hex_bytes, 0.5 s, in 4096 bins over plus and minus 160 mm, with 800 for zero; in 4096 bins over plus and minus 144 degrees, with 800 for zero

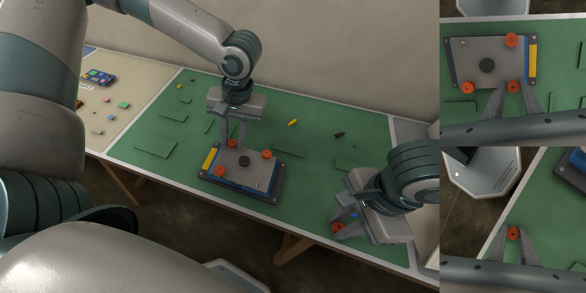R 278 498 145, 0 100 0, -1 0 100, 24. L 36 455 368, 0 100 0, -96 0 26, 33. Base. Camera 512, 0 79 61, 100 0 0

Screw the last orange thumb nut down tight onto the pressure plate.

800800800800800800DA78017FE801803800510BE3800800800
